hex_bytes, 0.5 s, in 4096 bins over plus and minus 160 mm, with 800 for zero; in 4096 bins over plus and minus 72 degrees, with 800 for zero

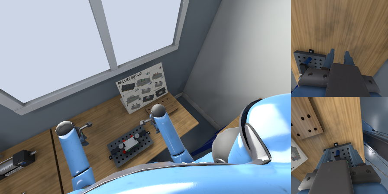R 67 758 285, 0 100 0, 45 -1 -89, 60. L -391 780 199, 0 100 -1, -55 1 84, 34. Base. Camera 901, 0 82 57, 100 0 0

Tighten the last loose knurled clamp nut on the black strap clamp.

done
